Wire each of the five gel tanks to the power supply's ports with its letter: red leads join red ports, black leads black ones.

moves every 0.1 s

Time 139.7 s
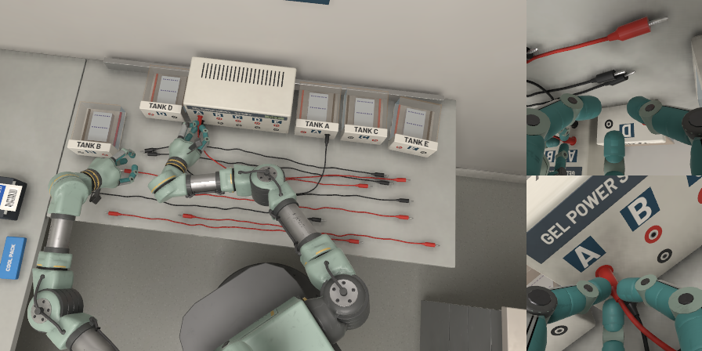C575 R449791366526539589533583454013t500485646i512507645m487507645e504763314 L400789338534577554406532513025t500521647i518490647m482490646e382743234

R500480487491500506500i509505502m491507501 L508496494505509508500
R501476490486500509500i504502501m496503501 L511496492507513511500
R502475493482500512500m499501500e506489509 L513496491507515513500
R502476494479500513500m501499500e507487510 L515496490507516513500
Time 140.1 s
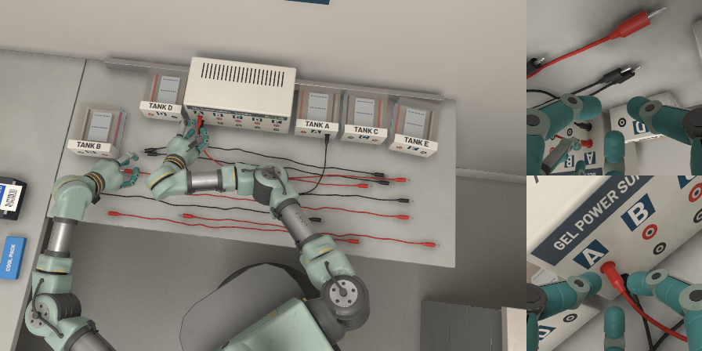C575 R448785363522553582526578443026t500480647i518510647m481511647e505763315 L402788335532577555406521527025t500521647i518490647m482490646e381744232

R502476494478500514500 L517496489507516513500
R502477493478499514500 L518496489507516513500
R503477493478499514500e509482512 L519495488508516513500
R503478493478500514500e512473516 L518495488508516514500
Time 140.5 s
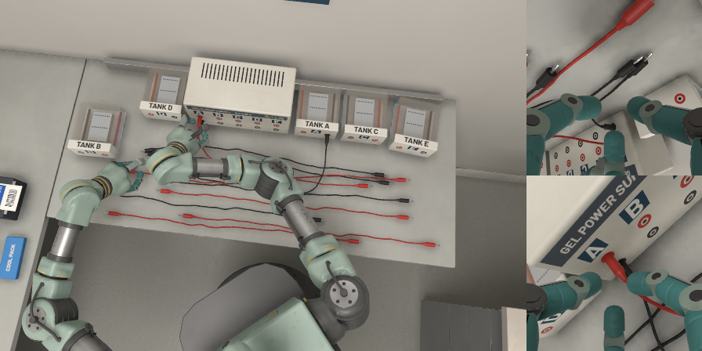C575 R448780361514571569517567428025t500480647i518510647m482510646e507760318 L406787333531577556409507541025t500521647i518490647m482490646e380744230

R503478494477500514500e515466519 L519495488508516514500
R503478493477500515500e517465519 L519496488508516514500
R504478493477500515500e518468517 L518496488507516513500
R503478493477500515500e520470515 L518496488507516513500
